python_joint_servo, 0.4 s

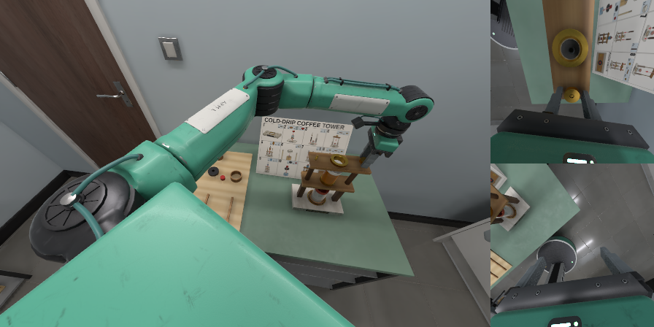R joints 110 64 -96 118 -77 96 -125, 487 -312 1148, 0 0 -100, 0 -100 0, 110. L joints 94 7 -95 66 95 -86 168, 680 -34 1042, 0 -1 -100, 95 31 0, 38. Torso joints 688. Base. Head 38 49. Camera 117 46 1476, 51 41 -76, 62 -78 0
right.servo_j([1.915, 1.112, -1.668, 2.063, -1.338, 1.684, -2.185])
right.gripper.move(0.110)
left.servo_j([1.635, 0.116, -1.666, 1.158, 1.662, -1.505, 2.927])
left.gripper.move(0.038)
torso.move(0.688)
base.move(0.000, 0.000, 0.000)
head.move(0.668, 0.854)

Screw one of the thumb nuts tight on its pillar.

left.servo_j([1.634, 0.115, -1.666, 1.154, 1.663, -1.507, 2.920])
left.gripper.move(0.000)
